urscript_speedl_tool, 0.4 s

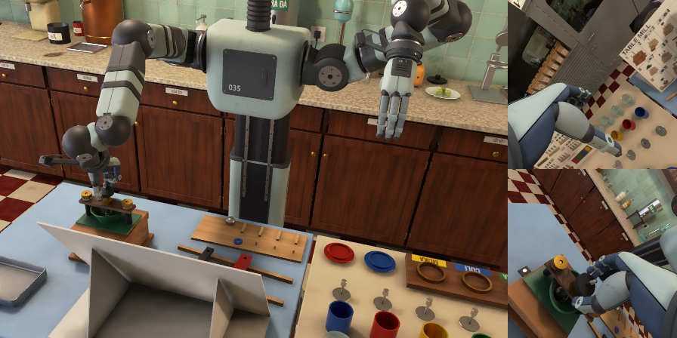R -321 595 882, -1 100 1, 13 -1 99, 44, tips 13 11 104, 20 68 105, 5 68 106, -8 34 55. L 261 331 761, 0 100 0, 25 0 97, 81, tips 13 10 103, 18 -89 104, 3 -89 105, -11 -90 102. Base. Camera 776, 3 51 86, 100 -6 0

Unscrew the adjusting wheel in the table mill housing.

speedl(in_tool([0.003, 0.000, 0.001, 0.01, -0.01, 0.92]), a=5) # right
rq_move(114) # right
set_thumb([0.000, 0.000, 0.000]) # right
set_index([0.000, 0.000, 0.000]) # right
set_middle([0.000, 0.000, 0.000]) # right
set_ring([0.000, 0.000, 0.000]) # right
speedl(in_tool([0.003, 0.001, -0.001, 0.00, 0.00, 0.00]), a=5) # left
rq_move(0) # left
set_thumb([0.000, 0.000, 0.000]) # left
set_index([0.000, 0.000, 0.000]) # left
set_middle([0.000, 0.000, 0.000]) # left
set_ring([0.000, 0.000, 0.000]) # left
set_base([0.000, 0.000, 0.000])
